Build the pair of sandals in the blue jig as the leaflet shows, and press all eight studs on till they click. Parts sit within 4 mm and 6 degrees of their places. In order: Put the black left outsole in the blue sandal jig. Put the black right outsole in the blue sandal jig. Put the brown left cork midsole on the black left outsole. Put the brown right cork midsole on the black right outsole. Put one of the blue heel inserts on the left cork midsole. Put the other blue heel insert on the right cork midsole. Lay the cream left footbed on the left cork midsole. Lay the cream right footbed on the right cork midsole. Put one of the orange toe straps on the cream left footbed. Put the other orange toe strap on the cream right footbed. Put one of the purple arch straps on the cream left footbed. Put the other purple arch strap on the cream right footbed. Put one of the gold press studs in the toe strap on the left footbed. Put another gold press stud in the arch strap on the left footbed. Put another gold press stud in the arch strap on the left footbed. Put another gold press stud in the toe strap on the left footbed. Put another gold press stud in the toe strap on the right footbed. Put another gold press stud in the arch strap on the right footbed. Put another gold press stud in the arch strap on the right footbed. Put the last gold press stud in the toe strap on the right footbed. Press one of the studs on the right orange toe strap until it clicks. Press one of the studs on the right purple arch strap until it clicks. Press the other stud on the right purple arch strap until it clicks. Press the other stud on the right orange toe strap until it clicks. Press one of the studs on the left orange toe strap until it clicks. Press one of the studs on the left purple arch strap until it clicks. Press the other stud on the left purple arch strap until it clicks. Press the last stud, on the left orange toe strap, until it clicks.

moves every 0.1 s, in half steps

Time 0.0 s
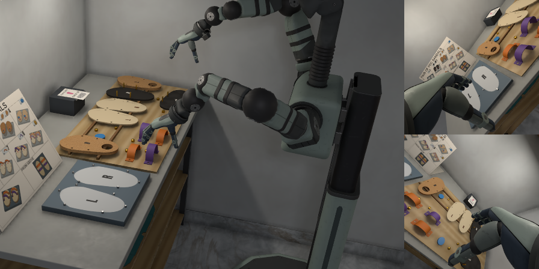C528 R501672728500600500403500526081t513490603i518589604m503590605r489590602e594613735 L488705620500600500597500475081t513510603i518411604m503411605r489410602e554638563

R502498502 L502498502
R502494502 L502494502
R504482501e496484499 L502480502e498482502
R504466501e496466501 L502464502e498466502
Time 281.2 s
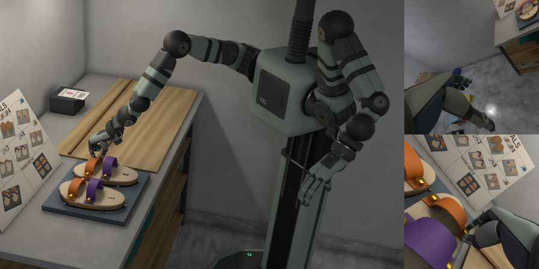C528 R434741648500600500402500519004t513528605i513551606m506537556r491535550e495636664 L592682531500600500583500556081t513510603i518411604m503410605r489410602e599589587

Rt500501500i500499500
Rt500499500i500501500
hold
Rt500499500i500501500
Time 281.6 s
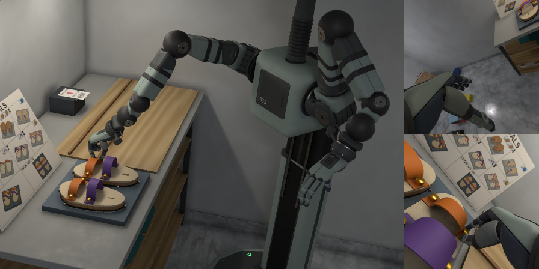C528 R433741648500600500402500519006t513527605i513552606m506537556r491535550e495636664 L592682531500600501583500556081t513510603i518411604m503410605r489410602e599589587

Rt500499500i499501500
Rt500497500i499503500
Rt500494500i499506500m500500502r500500502
Rt500495500i500505500r500499503
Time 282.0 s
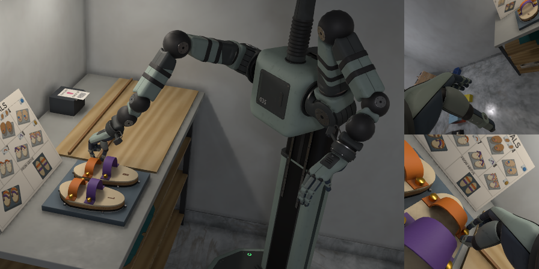C528 R434741648500600500402500519009t512524605i512554606m506537557r491535551e495636664 L592682531500600501583500556081t513510603i518411604m503410605r489410602e599589587

Rr500499504
Rm500500502
Rr500500502
hold
Rm500500502
R500496503
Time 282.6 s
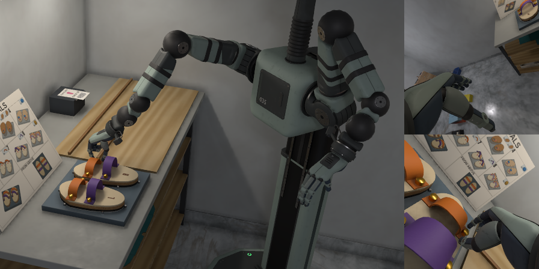C528 R434741648500600500402500519014t512521605i513558606m506537560r491534555e495636664 L592682531500600501583500556081t513510603i518411604m503410605r489410602e599589587

R500476503
R502454501m499500501
R502428501m499500501
R503412502
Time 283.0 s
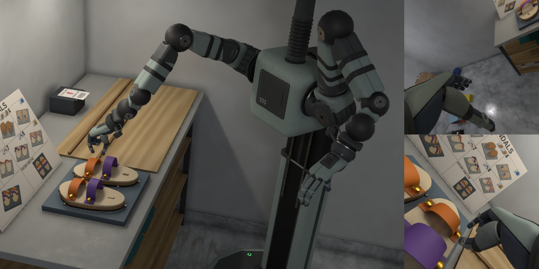C528 R433732648499600500402499519014t512521605i513558606m505537561r491534555e497629665 L592682531500600500583500556081t513510603i518411604m503410605r489410602e599589587

R503418502m500500501
R502436501
R500464503
R500488503
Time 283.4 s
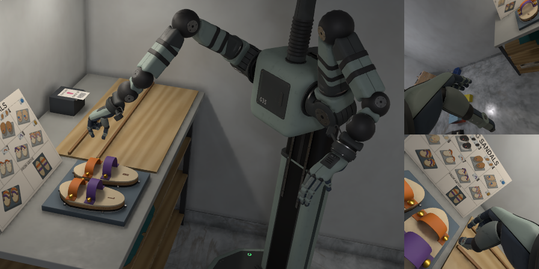C528 R434719648499600500402499519014t512521605i513558606m505537562r491534555e501619668 L592682531500600501583500556081t513510603i518411604m503410605r489410602e599589587

hold
hold
hold
hold
hold
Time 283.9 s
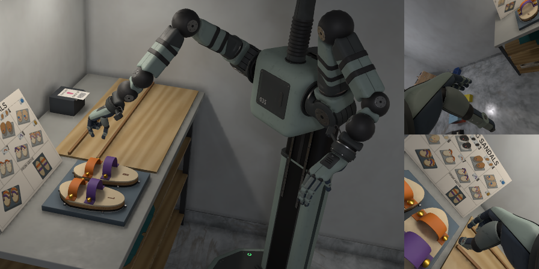C528 R433719649500600500402500519014t512521605i513558606m505537562r491534555e501619668 L592682531500600501583500556081t513510603i518411604m503410605r489410602e599589587

R504498501
hold
hold
hold
B503502500
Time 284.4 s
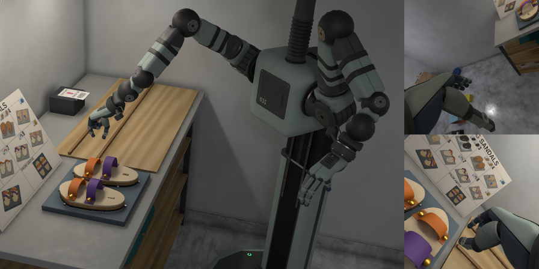C528 R434719648500600500402500519014t512521605i513558606m505537562r491534555e502619668 L592682531500600501583500556081t513510603i518411604m503410605r489410602e599589587

B510510500
B520520500
R500502493500498500500 B530529501
B538536502
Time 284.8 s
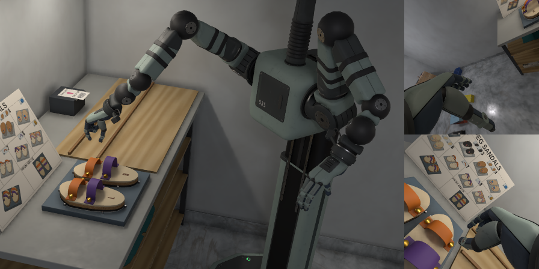C528 R432719639499600499402500519014t512521605i513558606m505537562r491534555e499620657 L590681522500600500583500556081t513510603i518411604m503410605r489410602e596589576

B542541501
B542542501
B540539501
B534533501
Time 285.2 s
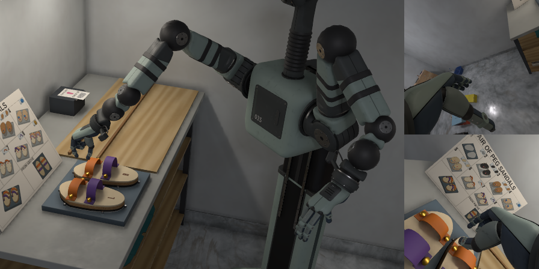C528 R426719612500600500402500518014t512521605i513558606m505537562r491534555e494619633 L585682495500600501582499557081t513510603i518411604m503410605r489410602e591589552

B526525501
B516515500
hold
hold
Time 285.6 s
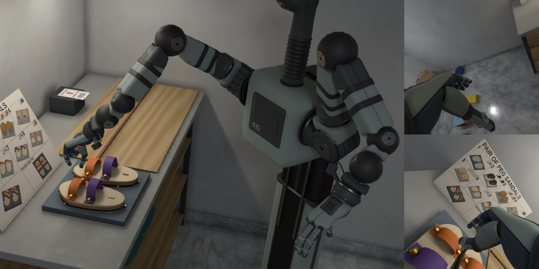C528 R424719601500600500402500518014t512521605i513558606m505537562r491534555e492619623 L583682484500600501582499557081t513510603i518411604m503410605r489410602e589589542

hold
hold
hold
hold
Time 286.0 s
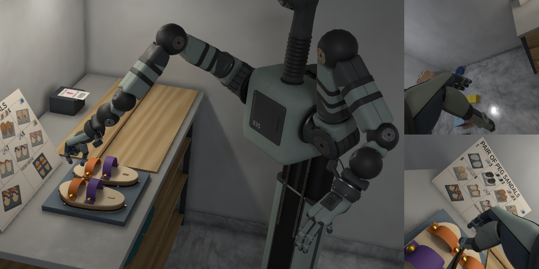C528 R424719603500600500402500518014t512521605i513558606m505537562r491534555e492619623 L583682486500600500582500557081t513510603i518411604m503410605r489410602e589589542

hold
hold
R501496506
hold
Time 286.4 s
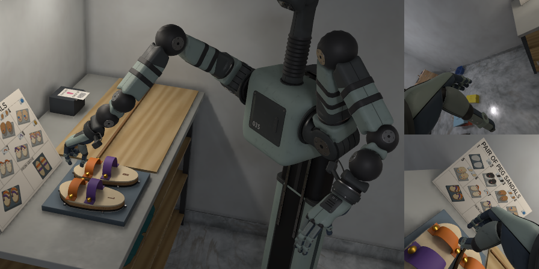C528 R424719602500600500402500518014t512521605i513558606m505537562r491534555e492619623 L583682486500600500582500557081t513510603i518411604m503410605r489410602e589589542

R502500501t501501500i500501500
Rt517508499i500512500m500498507r500500503
Rt537524491i499537494m499513531r500501519
Rt542540477i506553483m497552542r497528543
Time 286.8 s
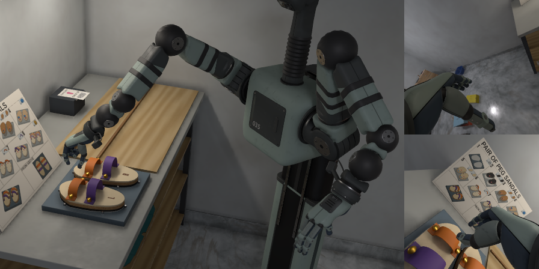C528 R424719602500600500402500518013t528527604i513571606m505536572r492533560e492619623 L583682486500600501582500557081t513510603i518411604m503410605r489410602e589589542

Rt527550465i509548477m497589518r494572535
Rt499549463i508528482m500578497r494587507
Rt490532474i506512489
Rt493514488i502501499r500520489
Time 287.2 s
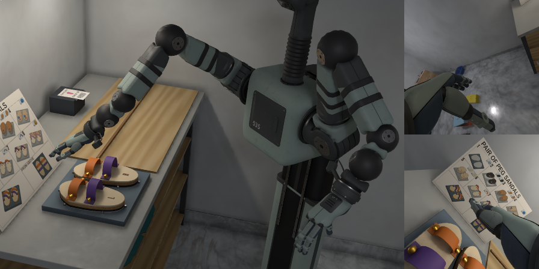C528 R424719602500600500402500518025t552583565i521618584m503622592r485615589e492619623 L583682486500600500582500557081t513510603i518411604m503410605r489410602e589589542

Rt496500501i498489510m500495503r500500499
Rt497486509i492462523m499458516r501475513
Rt488473512i492436521m500423499r504436506
Rt479463506i496437511m502424472r506422475
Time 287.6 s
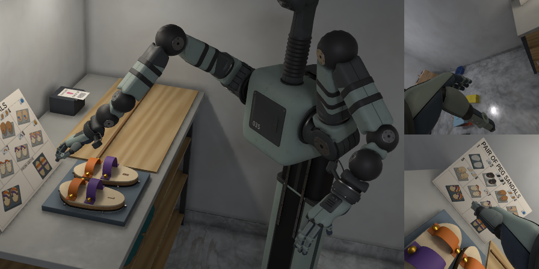C528 R424719602500600500402500518000t545575572i515586605m503585605r487592599e492619623 L583682486500600500582500557081t513510603i518411604m503410605r489410602e589589542

Rt474463496i500455500m503452458r505442461
Rt481475497r503477462
Rt488486495i500492498
Rt495495499m500499496r500500493
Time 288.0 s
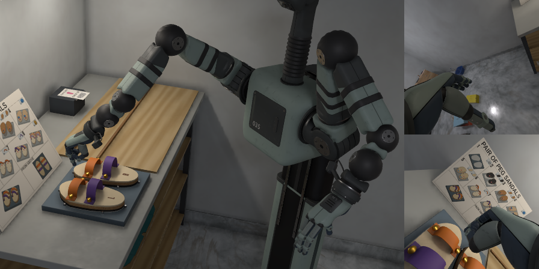C528 R424719602500600500402500518000t521541570i514543605m505537565r492534560e492619623 L583682486500600501582500557081t513510603i518411604m503410605r489410602e589589542

R502494507t498498498r500500497
R506478522i500499500
R511468546t499499499
R517476583
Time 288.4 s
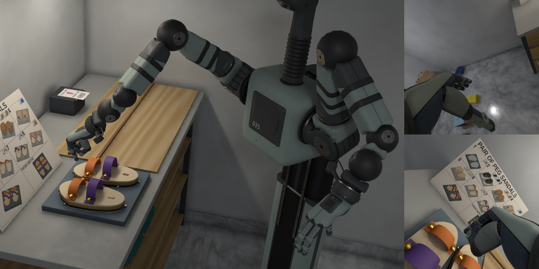C528 R425715607499600500402500518000t518538568i514541605m505537562r492534556e493615626 L583682485500600501582499557081t513510603i518411604m503410605r489410602e589589542

R524494614
R526512625
R524528624
R523542618
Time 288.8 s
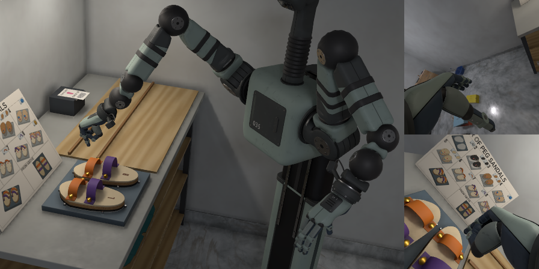C528 R430716629499600500402499518000t517537568i514541605m505536562r492534556e492610642 L583682486500600501582500557081t513510603i518411604m503410605r489410602e589589541

R523552603
R517556573
R511550546
R504526521
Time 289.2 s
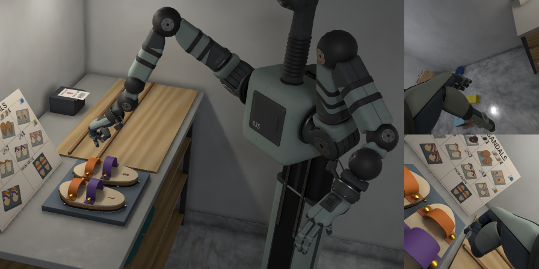C528 R434728649500600500402500518000t517537568i514540605m505536562r492534556e486616652 L583682486500600500582500557081t513510603i518411604m503410605r489410602e589589541

R504506505
hold
hold
hold
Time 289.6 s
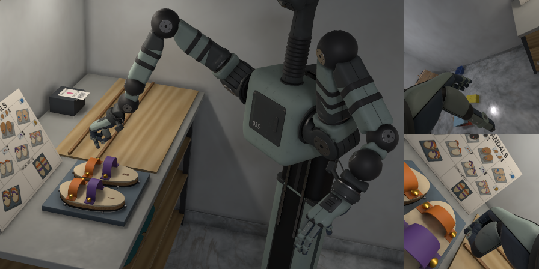C528 R434729649499600500402499518000t517537568i514540605m505536562r492534556e486616653 L583682486500600500582500557081t513510603i518411604m503410605r489410602e589589541

hold
R500498497
hold
hold
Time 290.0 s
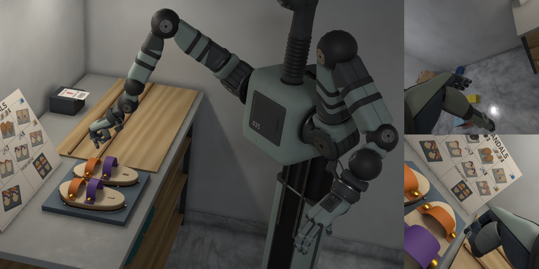C528 R434729649499600500402499518000t517537568i514540605m505536562r492534556e486616652 L583682486500600500582500557081t513510603i518411604m503410605r489410602e589589541

hold
R502514501498502499500
R500528500
R500536500
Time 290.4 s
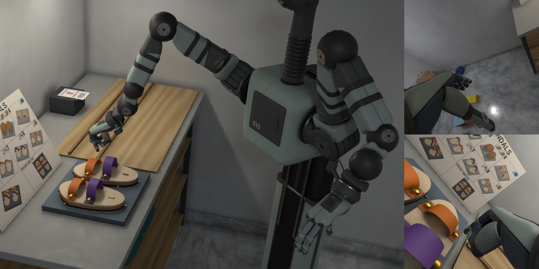C528 R434733649500600499402500519000t517537568i514540605m505536562r492534556e484619652 L583682486500600500582500557081t513510603i518411604m503410605r489410602e589589542

R500536500500502500500
R502530501
R503520500
R504514501
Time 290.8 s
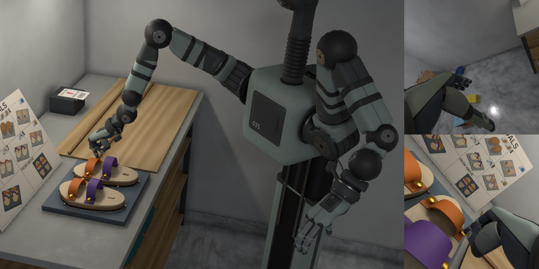C528 R433739649500600499402500520000t517537568i514540605m505536562r492534556e482624651 L583682486500600500582500557081t513510603i518411604m503410605r489410602e589589541

R507516500
R510522500
R512526501
hold
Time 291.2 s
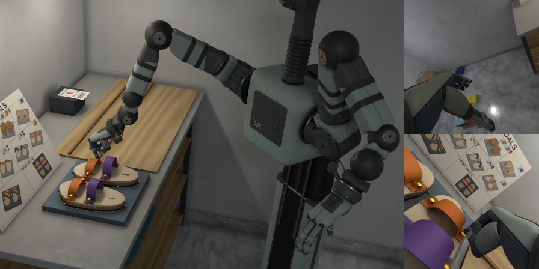C528 R433740649498600499402498520000t517537568i514540605m505536562r492534556e481626650 L584682486500600501582500557081t513510603i518411604m503410605r489410602e589589541

R512526501
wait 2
R507510500
R506496502
R512482501
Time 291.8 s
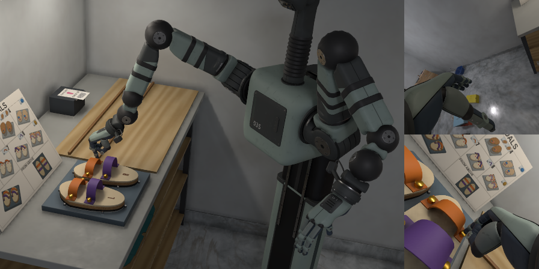C528 R433739648500600499402500520000t517537568i514541605m505536562r492534556e481625650 L583682486500600501582499557081t513510603i518411604m503410605r489410602e589589541

R526472499
R549474495
R566486490
R561502489
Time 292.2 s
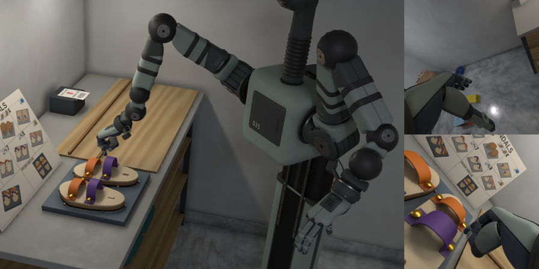C528 R443735647500600499402500520000t517537568i514541605m505536562r492534556e484619650 L584682486500600500582500557081t513510603i518411604m503410605r489410602e589589542

R544516491
R524522495
R508520499
R504516501
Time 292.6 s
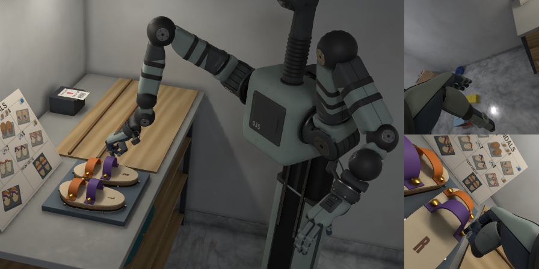C528 R448738646500600499402500520000t517537568i514541605m505536562r492534556e483622647 L583682486500600500582500557081t513510603i518411604m503410605r489410602e589589541

R508516503
R510522503
R510526503
R510528503
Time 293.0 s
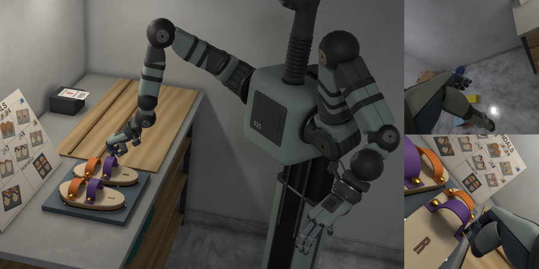C528 R448739646498600499402498520000t517537568i515540604m505536562r492534556e482623647 L584682486500600501582500557081t513510603i518411604m503410605r489410602e589589541

hold
hold
R506512502i500502501
R503496502
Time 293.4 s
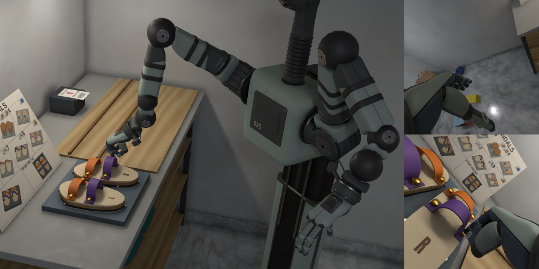C528 R449739646499600499402499520000t517537568i514541605m505536562r492534556e483623647 L583682486500600501582500557081t513510603i518411604m503410605r489410602e589589541

R499478502502500497500
R499456494504500498500
R498440476511500498500i500499500
R495436456520500497500
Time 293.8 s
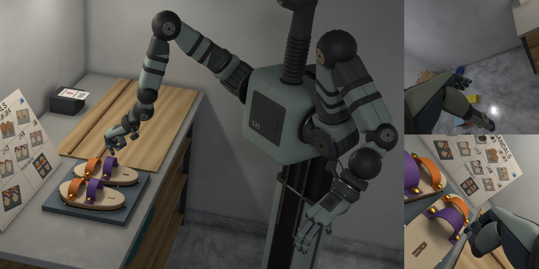C528 R448730642501600505402500520000t517537568i515541605m505536562r492534556e487615644 L583682486500600500582500557081t513510603i518411604m503410605r489410602e589589542

R490452434529500495500
R485478421535500494500
R485514424532502494500
R489542439526502495500
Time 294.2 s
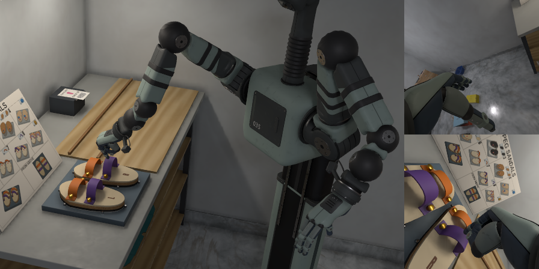C528 R445727629505597525402500520000t517537568i515540604m505536562r492534556e494617622 L583682485500600501582500557081t513510603i518411604m503410605r489410602e589589542

R495556464515500496500
R501556486507498498500
R501542498
R500526503
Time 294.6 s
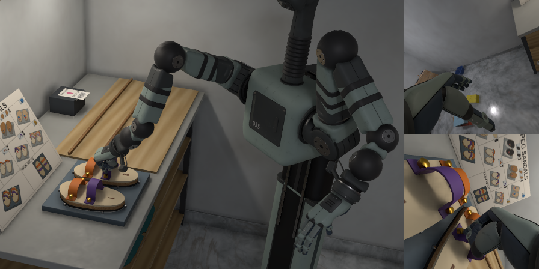C528 R445738624507594533402501520000t517537568i515540604m505536562r492534556e492629613 L583682486500600500582500557081t513510603i518411604m503410605r489410602e589589542

R503516502
R506516502
R509522502500500500500
R509528502i500502501
